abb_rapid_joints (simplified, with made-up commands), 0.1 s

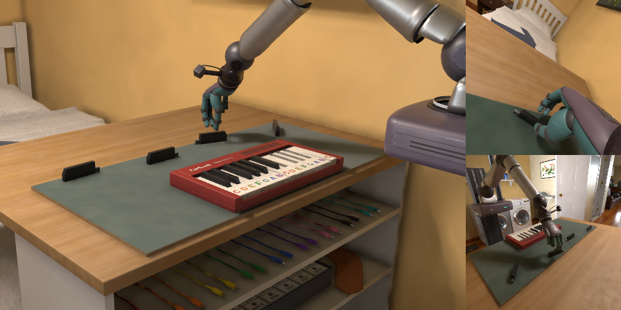R joints -9 62 -7 70 -32 16 54, 740 29 63, 0 0 -100, 95 -30 0, 22, tips 15 28 125, 24 65 126, 6 66 125, -10 40 66, -22 39 59. Torso joints 728. Base. Camera -355 1107 496, 65 -69 -32, -72 -69 3
MoveAbsJ [-8.6,62.2,-6.7,70.3,-32.3,16.0,53.5], v10, fine, tool0;
g_MoveTo 22.4;
Set_thumb [15.0,28.1,124.6];
Set_index [23.6,65.4,125.7];
Set_middle [6.1,65.7,125.4];
Set_ring [-9.9,40.3,65.9];
Set_little [-21.6,39.3,59.0];
Set_torso [727.7];
Set_base [0.0,0.0,0.0];

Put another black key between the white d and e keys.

MoveAbsJ [-9.7,64.5,-7.7,69.1,-32.1,15.2,54.7], v150, fine, tool0;
g_MoveTo 22.0;
Set_thumb [14.6,29.1,124.0];
Set_index [23.3,65.0,125.8];
Set_middle [6.7,65.2,125.5];
Set_little [-21.4,39.3,59.1];
